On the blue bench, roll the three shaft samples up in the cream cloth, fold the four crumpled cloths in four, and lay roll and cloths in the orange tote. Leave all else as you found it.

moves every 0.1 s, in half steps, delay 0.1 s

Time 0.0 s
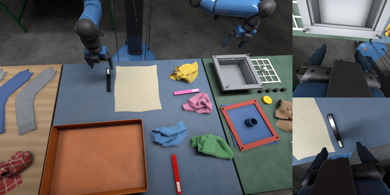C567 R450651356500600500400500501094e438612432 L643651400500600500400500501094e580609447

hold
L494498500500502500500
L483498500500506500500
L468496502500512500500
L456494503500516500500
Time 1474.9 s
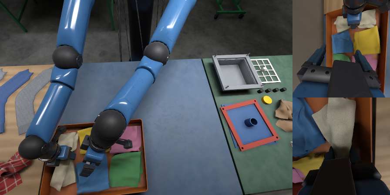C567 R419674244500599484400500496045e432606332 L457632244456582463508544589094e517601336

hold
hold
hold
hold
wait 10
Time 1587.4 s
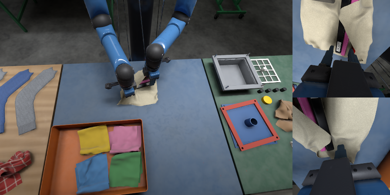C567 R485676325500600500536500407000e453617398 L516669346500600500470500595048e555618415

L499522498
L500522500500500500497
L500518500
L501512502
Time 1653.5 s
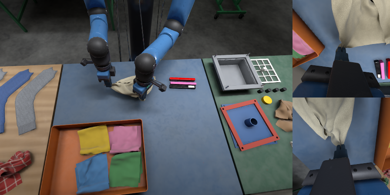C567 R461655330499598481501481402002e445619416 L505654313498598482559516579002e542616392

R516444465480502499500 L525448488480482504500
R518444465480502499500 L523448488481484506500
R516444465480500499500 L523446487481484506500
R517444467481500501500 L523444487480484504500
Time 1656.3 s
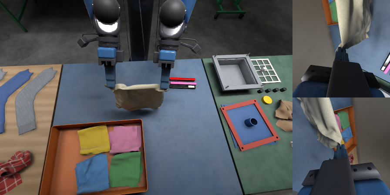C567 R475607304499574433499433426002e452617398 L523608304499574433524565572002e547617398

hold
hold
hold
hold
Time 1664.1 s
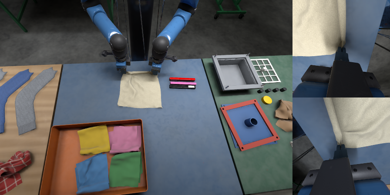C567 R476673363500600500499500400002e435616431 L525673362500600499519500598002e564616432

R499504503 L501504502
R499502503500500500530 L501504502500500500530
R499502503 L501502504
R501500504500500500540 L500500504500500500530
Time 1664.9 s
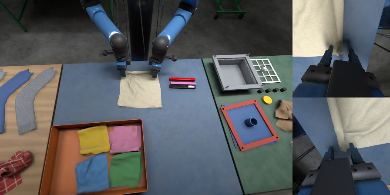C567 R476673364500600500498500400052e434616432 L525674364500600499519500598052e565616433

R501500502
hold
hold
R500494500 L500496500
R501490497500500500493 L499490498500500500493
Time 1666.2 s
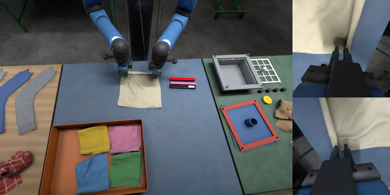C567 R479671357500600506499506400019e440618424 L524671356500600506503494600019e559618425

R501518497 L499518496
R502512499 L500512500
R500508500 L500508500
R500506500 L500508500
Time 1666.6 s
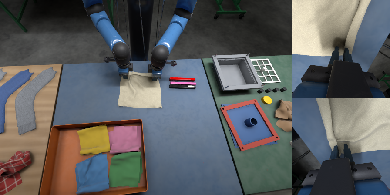C567 R480674357500600507498507400019e441618422 L523675355500600507502493600019e558618423

R500508500 L500508500
R500508500500500500507 L500508500500500500507
hold
hold
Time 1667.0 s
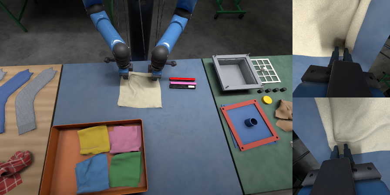C567 R480675357500600506498506400019e441618422 L523675355500600506502494600024e558618423

hold
hold
hold
R500506500502500499508 L500508500502500499508
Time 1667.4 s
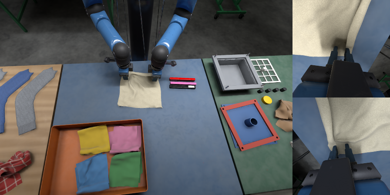C567 R480675357500600506498506400026e441618422 L523675355500600506502494600025e558618423

R500506504500500500500 L501508504500500500500
R499506507498500501508 L500508506500500500508
R499506509 L501508508500500500500
R499506509500500500508 L501508508500500500508
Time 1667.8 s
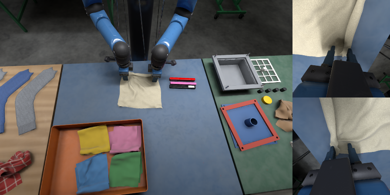C567 R480675358500600505498505400041e440618424 L523675356500600504501496600041e559618425

R500506511500500500500 L501508513500500500500
R500506511500500500500 L501508513500500500500
R498504512500500500500 L501508513500500500500
R498504512500500500500 L503508512
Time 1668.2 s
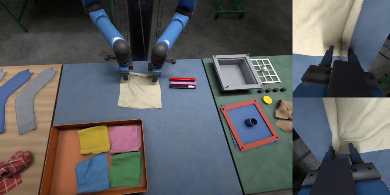C567 R480675359500600503498503400049e438618425 L523675357500600502501498600049e560617426

hold
hold
hold
L501502504502500499497
L501496502502500499490
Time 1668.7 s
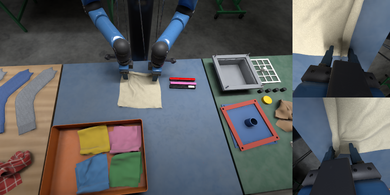C567 R480675360500600502498502400049e438617427 L523675358500600501501499600049e561617428

L499488496503500501490
L497480488503500501490
L498484479500500500489
L499494475500500500479
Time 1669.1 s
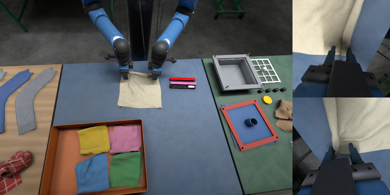C567 R480675360500600502498502400049e438617427 L523673357500600502501498600037e560617427

L497504477
L498510484
L498512490
L500510496
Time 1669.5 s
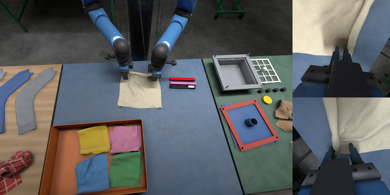C567 R480675360500600502498502400049e438617427 L523674352500600502501498600016e558618423

L500510500
L500508500
L500506500
L501506502499500498508
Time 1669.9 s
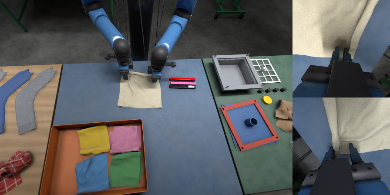C567 R480675360500600502498502400049e438617427 L523675352500600502501498600016e558618422

L501508502
hold
hold
L500508500501500502509
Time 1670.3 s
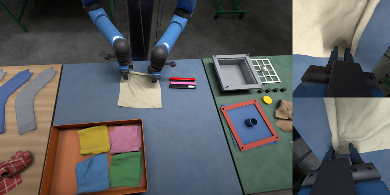C567 R480675360500600502498502400049e438617427 L523675352501600501501499600024e558618423

L501508504
L501508508502500499509
L502508510
L502508510500500500508
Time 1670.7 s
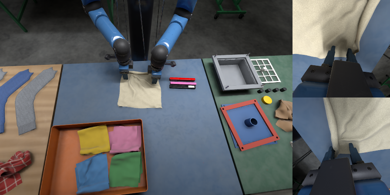C567 R480675360500600502498502400049e438617427 L523675353500600501501499600041e558618423

L501508514
L501506513502500499508
L501506513
R498504501500500500507 L500508511501500502509
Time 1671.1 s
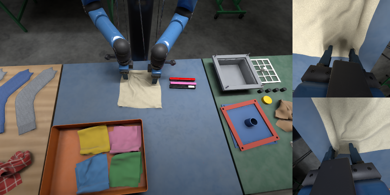C567 R480675360500600502498502400049e438617427 L523675355501600501501499600057e560618425

L501506513
R501504502503500501515 L502506510502500499508
R500504504503500501500 L500506511
R499504509500500500522 L500506511500500500509
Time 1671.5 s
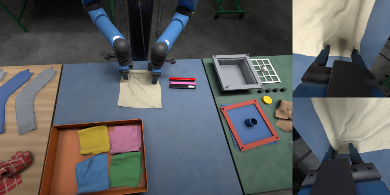C567 R480675360500600502498502400049e437617427 L523675357500600501501499600073e561617427

R499504509 L501506513
R499504509500500500508 L501506513502500499508
R500504511 L500506511
R500504511 L502506510
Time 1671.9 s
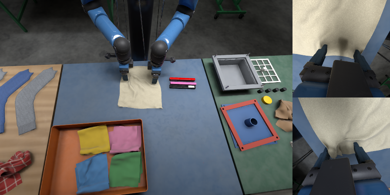C567 R480676362500600501498501400079e436617428 L523675359501600500501500600090e562617428

R500504511 L503506512
R500504511 L501506513
hold
hold
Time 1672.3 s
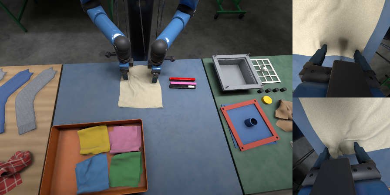C567 R480676364500600500498500400079e435617429 L523675361501600500501500600090e563616430

hold
R499494503 L501502502
R499484503502498499497 L501494504
R496474501500494500496 L501484502
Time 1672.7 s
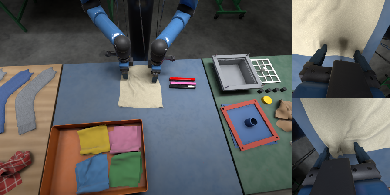C567 R480674364500600501499501400079e435617430 L523675361501600501501499600090e563617430

R495468504500488500500 L502472499
R491472506500478500500 L509466496
R487482505500470500497 L520466492
R487488505500468500500 L533476487
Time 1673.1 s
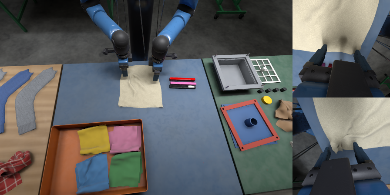C567 R478669365500600501511501401072e434616431 L525669361501600501501499600090e563616430

R487490505500468500497 L541486484
R487492505500466500500 L545492484498500501500
R488494507500466500500 L545492484498500501503
R488494507500468500500 L545494482
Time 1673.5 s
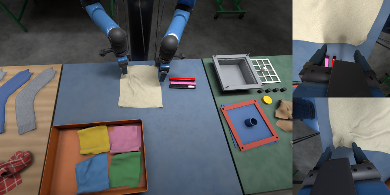C567 R475667366500600501536501407069e434616433 L534666357500600500501500600090e560616432

R487494505500468500495 L545494482
R487496505500468500500 L545494482
R488496507498468501497 L545492482
R488494507498466501500 L545494482
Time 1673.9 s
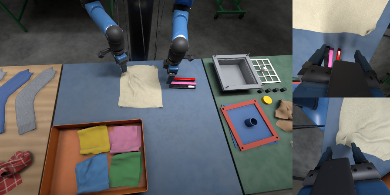C567 R473665368500600501558501418061e433615435 L544665353500600500501500600093e557617432

R487494505500466500497 L545496484
R487494505500468500500 L545498484499500498500
R488494507500468500497 L546500486
R488494507500468500500 L547502488
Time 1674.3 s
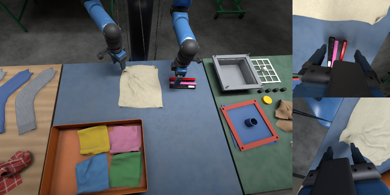C567 R470664369500600500577500436055e432614438 L554664350500600500501500600093e553617429

R487494505500466500500 L547504488
R487494505500466500500 L547506488
R487494505500468500496 L545508488
R490496506500474500500 L533514491
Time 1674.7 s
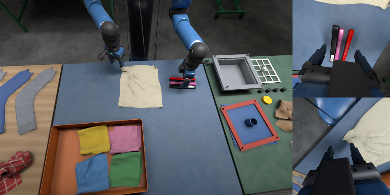C567 R467663370500600500590500457051e432613441 L564665347500600500501500600093e551618426

R491498506500478500500 L519520494
R493498503500484500500 L507518497
R496498501500490500500 L502512499
R498498501 L500506500
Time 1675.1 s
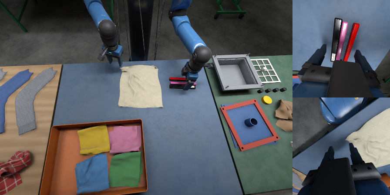C567 R465662371500600500596500472051e432613443 L568669346500600500501500600093e551618424

hold
hold
hold
L498506501
L496514500
